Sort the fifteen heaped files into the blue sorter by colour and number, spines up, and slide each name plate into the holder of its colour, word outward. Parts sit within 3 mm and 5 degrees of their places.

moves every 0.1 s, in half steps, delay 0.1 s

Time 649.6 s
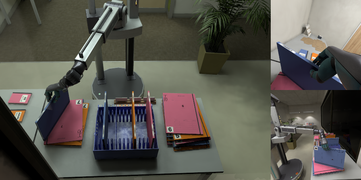C550 R375780455477592469403481516020t515530622i521565623m504565623r487565620l472567608e421738493

Rt503517497i500493499m500495500r501511500l501511499
Rt505528491r501518502l502516498
Ri500493499r501518501l502516498
Rt505526486i499490498r499518500l500515497
Rt506534477i499488497m500498499r498518498l497510497
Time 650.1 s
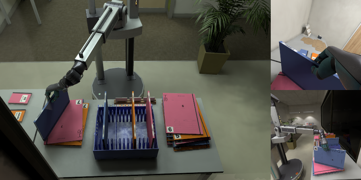C550 R375780455477592469403481516005t517543620i522564623m504562623r488583621l474583606e421738493

Rm500496499r498517497
R500498500i499486497m500494498r498517496l497505498
Rt505528480i499482496m501489497r498517494l498505498
Rm501486494r499517493l499505497
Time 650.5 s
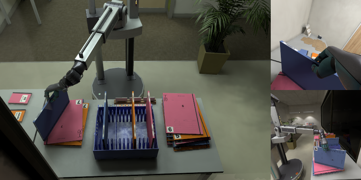C550 R375780455477592469403481516004t518547619i521568623m503564624r486604618l470593603e421738494

Rm501486495r499516492l499505497
Rm501487495r499516491l499506497
hold
hold
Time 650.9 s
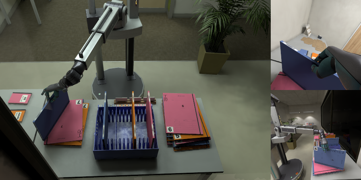C550 R375780455477592469403481516003t519546619i522566623m504563624r484625608l469600600e421738494

hold
R502496500
hold
R502496500
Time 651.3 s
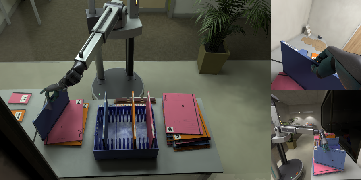C550 R375780455477592469403481516003t519546619i522566623m505562624r484629606l468601599e421738494

hold
hold
R506468500
R516438497500498500500
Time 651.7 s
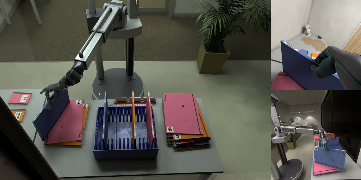C550 R375778455477592469403481516003t519545619i522565623m505562624r484629606l468601599e421736494

R543416491500496500500
R567406487500494500500
R581400484500492500500
R584400482500492500500
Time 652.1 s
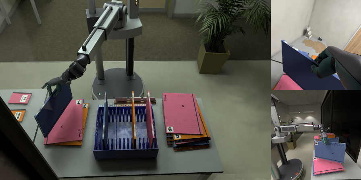C550 R387759453478592468402481512003t519545619i521565623m505562624r484629606l468601599e431720493

R582402482500492500500
R582400482500492500500
R582402482500492500500
R584404482500492500500
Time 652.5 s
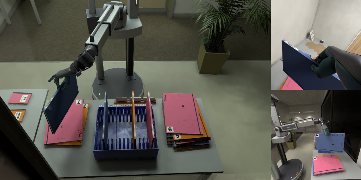C550 R405738449480592467402481506003t519545619i521565623m505562624r484629606l468601599e445702491

R590410481500492500500
R598420479500490500500
R606438476500488500500
R614456475500488500500
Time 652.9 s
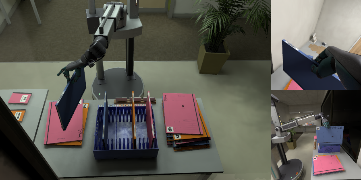C550 R425722444482592466402481500003t519545619i521565623m505562624r484629606l468601599e461688489

R620476473500488500500
R624490473500488500500
R624496473500488500500
R620498473500488500500
